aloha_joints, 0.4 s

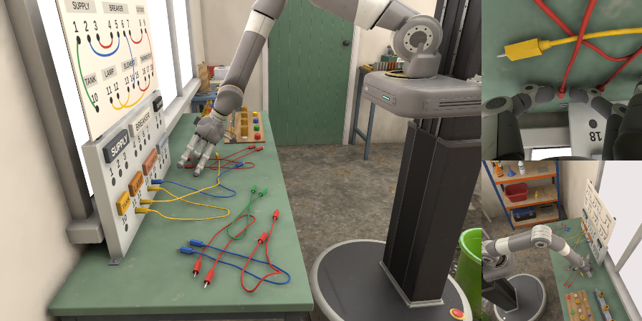R joints 23 58 9 98 -21 -8 -76, 733 -152 7, 54 -1 -84, 13 99 7, 21, tips 0 -23 157, 30 125 156, 0 21 160, -30 125 157. Torso joints 819. Camera 622 925 479, -5 -91 -41, -100 7 -4
[0.396, 1.007, 0.152, 1.713, -0.362, -0.140, -1.330, 0.14, 0.000, -0.023, 0.157, 0.030, 0.125, 0.156, 0.000, 0.021, 0.160, -0.030, 0.125, 0.157, 0.819]

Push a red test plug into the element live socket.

[0.364, 1.011, 0.120, 1.712, -0.341, -0.153, -1.323, 0.05, 0.000, -0.018, 0.158, 0.030, 0.124, 0.156, 0.000, 0.013, 0.160, -0.030, 0.125, 0.157, 0.819]
